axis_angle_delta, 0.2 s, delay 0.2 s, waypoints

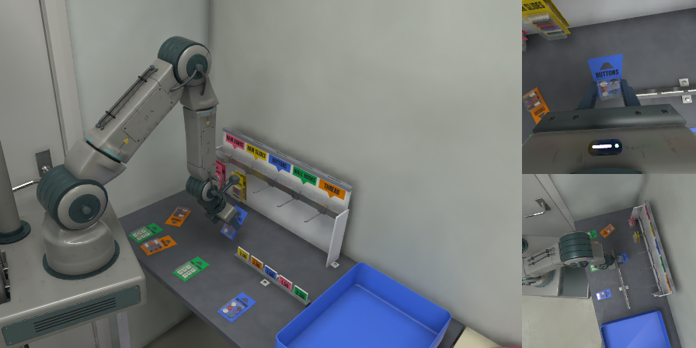R 509 120 97, 53 20 -82, 28 -96 -4, 43. Base. Camera -15 -847 906, 47 73 -50, 86 -50 8

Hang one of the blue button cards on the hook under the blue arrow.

position: 4.1 1.1 4.0; rotation: 0.16 -0.98 -0.14 32.5; gripper: 4.3
base: 0.0 0.0 0.0
